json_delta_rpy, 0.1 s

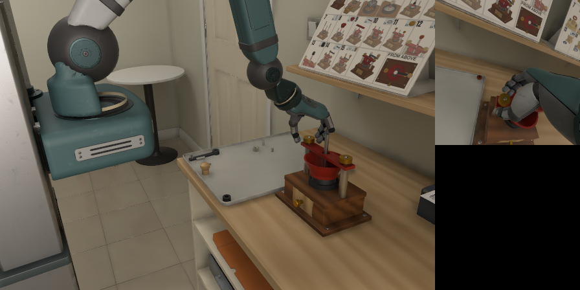R 551 -34 171, 18 26 -95, 87 -49 3, 36, tips 15 21 125, 23 72 125, 6 72 125. Base. Camera -37 -667 525, 42 81 -40, 88 -48 -4

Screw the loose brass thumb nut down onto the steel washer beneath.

{"arm": {"position": {"x": 0.2, "y": 0.5, "z": -0.4}, "rotation": {"roll": -2.3, "pitch": 1.0, "yaw": 2.7}}}
